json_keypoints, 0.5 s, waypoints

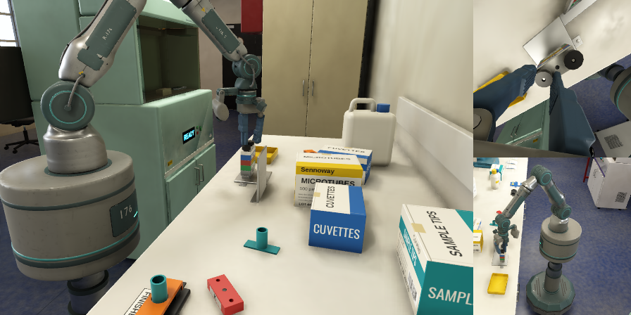R 466 285 120, 0 1 -100, -83 -56 0, 29. Camera 626 -776 399, -17 94 -30, 98 18 -1
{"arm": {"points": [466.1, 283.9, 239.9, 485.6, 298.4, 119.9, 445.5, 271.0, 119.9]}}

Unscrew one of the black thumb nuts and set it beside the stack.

{"arm": {"points": [478.3, 278.5, 240.5, 475.6, 297.8, 120.5, 481.5, 259.1, 120.5]}}
